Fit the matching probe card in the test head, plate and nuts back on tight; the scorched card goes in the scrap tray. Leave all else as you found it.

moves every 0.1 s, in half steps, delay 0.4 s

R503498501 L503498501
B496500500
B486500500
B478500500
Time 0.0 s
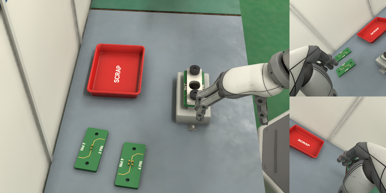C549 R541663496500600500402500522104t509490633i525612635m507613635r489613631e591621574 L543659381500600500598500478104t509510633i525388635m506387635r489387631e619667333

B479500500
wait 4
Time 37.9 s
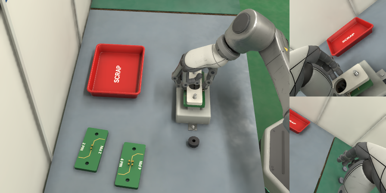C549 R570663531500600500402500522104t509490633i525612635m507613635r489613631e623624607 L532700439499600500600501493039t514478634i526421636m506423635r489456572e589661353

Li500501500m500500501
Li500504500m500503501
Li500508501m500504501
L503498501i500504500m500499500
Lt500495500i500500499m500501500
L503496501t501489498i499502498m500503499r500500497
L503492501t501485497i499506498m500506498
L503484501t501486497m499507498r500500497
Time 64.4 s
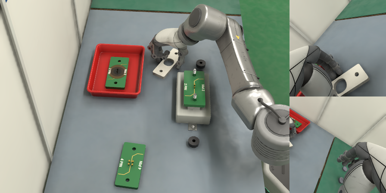C549 R570663531500600500402500522104t509490633i525612635m507613635r489613631e623624607 L517715476500600500584501446043t513481634i526422635m507422635r489457572e570676379

Lt501491498i499505499m500504499r500500497
L500500500t501489498i499506499m500505499
L500496500t501488498r500500497
L500484500t501488498i499506499m500505499r500500497
L503464501t501488498r500500497
L503440501501498502500t501489498r500500497
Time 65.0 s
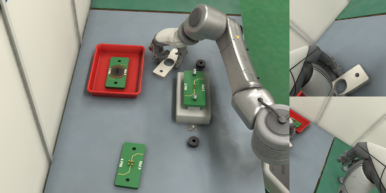C549 R570663531500600500402500522104t509490633i525612635m507613635r489613631e623624607 L517715476500600500584500446037t514478634i526426636m507425635r489457570e570676379

L503418501500492500500t501489498r500499497e491452511
L503416498498488501500t501489498r500499497e492446510
L504426492498486501500t501489498r500499497
L509446484500484500500t501489498r500499497
L512460472500484500500t500489498
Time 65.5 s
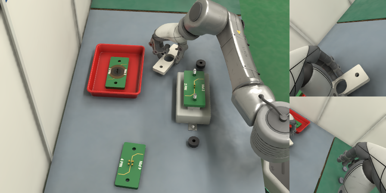C549 R570663531500600500402500522104t509490633i525612635m507613635r489613631e623624607 L517707476499600501585501447036t514478634i525426636m507426635r489456565e569669379

L519474458500482500500t500489498r500499499
L525484444500480500500t500489498r500499499
L531492425499474498500t500489498
L537498409499468498500t500489498
L541498401500466500500t500489498
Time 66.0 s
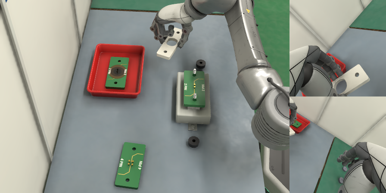C549 R570663531500600500402500522104t509490633i525612635m507613635r489613631e623624607 L518691472499600500591501459036t514478634i525426636m507425635r489455561e570661377

L541498401500470500500t500489498
L536502415499478498500t500489498
L527508440499486498500t500489498
L514508468t500489498
L506504488497498499500t500489498
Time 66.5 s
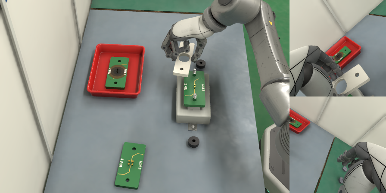C549 R570663531500600500402500522104t509490633i525612635m507613635r489613631e623624607 L527690450498600501599502484036t514478634i525426636m507425635r489454560e583657360

Lt500489498
Lt500489498
Lt500489498
Lt500489498i500506498
L503500501t500489498
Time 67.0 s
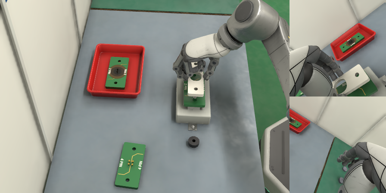C549 R570663531500600500402500522104t509490633i525612635m507613635r489613631e623624607 L532692439499600500600501493036t514478634i525426636m507425635r489454560e589656354

L501510502t500489498i500506499
L501520502t500489498
L501524502t500489498m499505498
L503524501t500489498
L503526501t500489498e501508497
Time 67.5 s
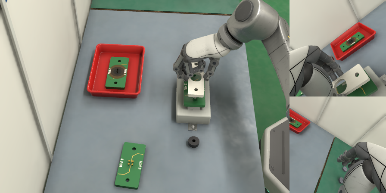C549 R570663531500600500402500522104t509490633i525612635m507613635r489613631e623624607 L532693439499600500600501493036t514478634i526426635m507425635r489454560e589657354

L503524501t500489498
L503512501501500502500t500489498
L503504501t500489498
Lt500489498
Lt500489498
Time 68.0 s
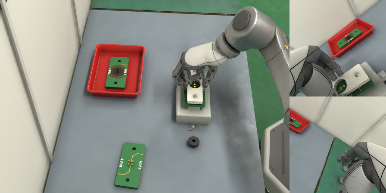C549 R570663531500600500402500522104t509490633i525612635m507613635r489613631e623624607 L532700439499600500600501493036t514478634i526426636m506426635r489454560e590659353

Lt500492499i499504499m500504499
Lt500497500i500501500m500501500
L501498502t500501500i500499500m500499500
hold
L502494499t500501500i500499500m500499500
L502478499i500499500m500499500
L503460501t500502500i500497500m500497500
L505450507i500496500m500496500r500501502
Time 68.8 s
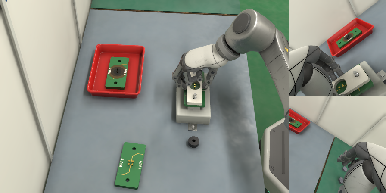C549 R570663531500600500402500522104t509490633i525612635m507613635r489613631e623624607 L532700439498600500600502493038t514479634i526425636m507424635r489454560e590660353

L505450514t500501500i500496500r500501506
L508464529t500498500r500503507
L513480547499500498500r500502507
L522492570r500501505
L525494589
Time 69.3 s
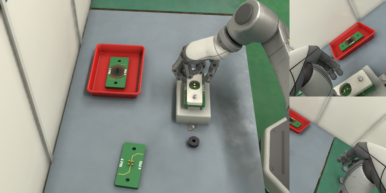C549 R570663531500600500402500522104t509490633i525612635m507613635r489613631e623624607 L532691440498600501600502493044t513481634i526420636m507420635r489455563e589656354

L527498596r500500502
L525500589499500498500
L523504572e457500568
L519510555
L514520541
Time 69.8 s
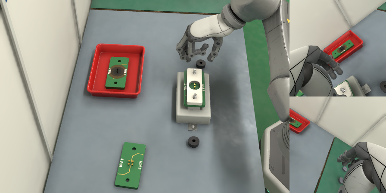C549 R570663531500600500402500522104t509490633i525612635m507613635r489613631e623624607 L536689456499600500600501493043t514479634i526419636m507420635r489457570e579657365

L510530529502500499500
L507542517
L505550511
L503550505
L503542501
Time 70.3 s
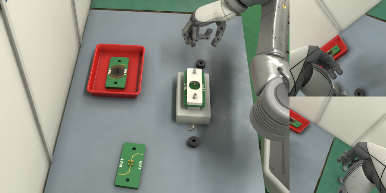C549 R570663531500600500402500522104t509490633i525612635m507613635r489613631e623624607 L541693473500600500600500493043t514479634i526419636m507420635r489457571e567659383

L502524499
hold
hold
hold
L502512499t500498500i499502499m500501500
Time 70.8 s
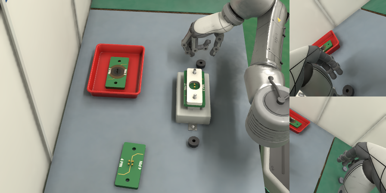C549 R570663531500600500402500522104t509490633i525612635m507613635r489613631e623624607 L541704474500600500600500493043t514479634i526419636m507420635r489457571e567667384

L501526497
L501536497
L501538497
L502532499
L502524499
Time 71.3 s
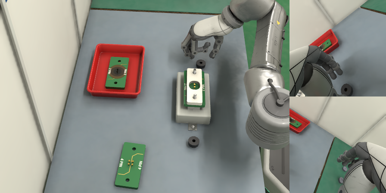C549 R570663531500600500402500522104t509490633i525612635m507613635r489613631e623624607 L541707474500600500600500493040t514478634i525421635m507421635r489457571e567669383

hold
hold
L503498501
hold
Lt500499500m500502500
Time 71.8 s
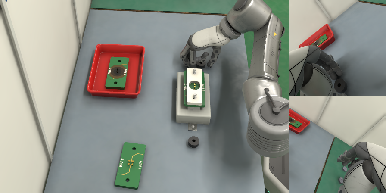C549 R570663531500600500402500522104t509490633i525612635m507613635r489613631e623624607 L541715474500600500600500493040t514477634i525421635m507421635r489457571e567674383

Lt501495500i500504500m500505500
Lt501492500i500507500m500508500
Lt502490500i500510500m500510500
Lt501496500i500510500m500505500
Li500504500
Lt500497499i500499500m500502499
Lt501490497i500500499m500504498r500500498
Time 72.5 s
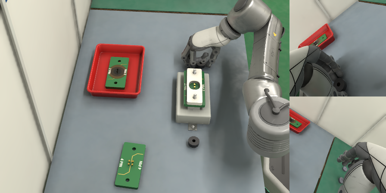C549 R570663531500600500402500522104t509490633i525612635m507613635r489613631e623624607 L541715474500600500600500493025t515470634i525428635m507429635r489457571e567674383

Lt501486497i499504499m500506498r500500497
Lt501488497r500500497
L502496499t500492498r500500497
L502482499t500492498r500500497
L502462499t500492498r500500497
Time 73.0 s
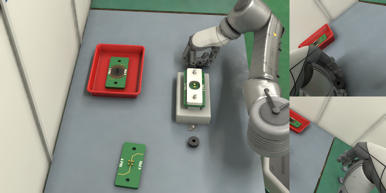C549 R570663531500600500402500522104t509490633i525612635m507613635r489613631e623624607 L541715474500600500600500493022t515468634i526430635m507430635r489457570e567674383

L503438501t501491498m500505498r500499497e495456506
L501422502500496500500
L502424499500494500500t501491498r500499497
L499436496500494500500
L496450488500494500500
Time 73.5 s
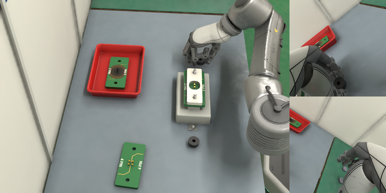C549 R570663531500600500402500522104t509490633i525612635m507613635r489613631e623624607 L541708474500600500600500493021t515468634i525431636m507431635r489456565e567669383

L495462482500494500500t501491497r500499499
L493472473498494501500t501491497
L489480464498494501500t500491498r500498499
L486488451500492500500
L481496440500492500500
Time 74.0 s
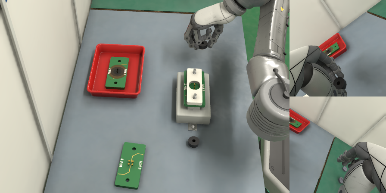C549 R570663531500600500402500522104t509490633i525612635m507613635r489613631e623624607 L540693472500600500600500499021t515468634i525431635m507431635r489455561e567660383

L478500433500492500500
L478500430500492500500e537492445
L485506447t501490497
L491512470t501490497
L496510488498498501500t501490497
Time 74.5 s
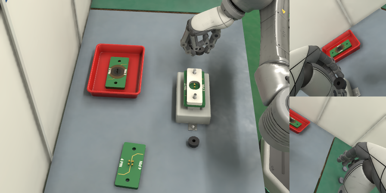C549 R570663531500600500402500522104t509490633i525612635m507613635r489613631e623624607 L535690458500600500600500505021t515469634i525431635m507431635r489453560e573658372

Lt500490498
Lt500491498
Lt500491498
Lt500490497
Lt500490497
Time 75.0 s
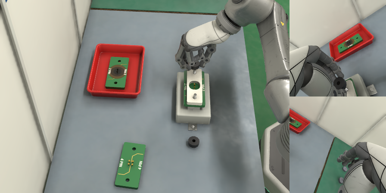C549 R570663531500600500402500522104t509490633i525612635m507613635r489613631e623624607 L533693450500600500600500508021t515468634i525431636m507431635r489453560e578658366

Lt500490497
Lt500491498i500505498
Lt500491498
Lt500491498
Lt500490498i499504499
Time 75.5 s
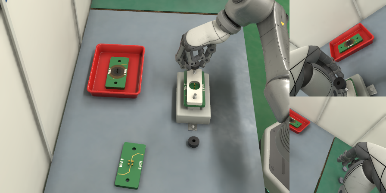C549 R570663531500600500402500522104t509490633i525612635m507613635r489613631e623624607 L533692450500600500600500508021t516468634i525431636m507431635r489453560e578658366

Lt500490497
L503500501t501489497
L507502500t501489497
L507506500t500490498m500506498
L504508499t500490498
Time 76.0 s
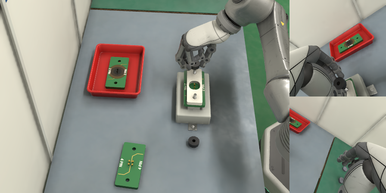C549 R570663531500600500402500522104t509490633i525612635m507613635r489613631e623624607 L533692450500600500600500508021t515469634i526431635m507431635r489453560e578658366

L503508501t500490497
L503508501t501489497
L503508501t501490497
L503506501t501490498
L503506501t501490498
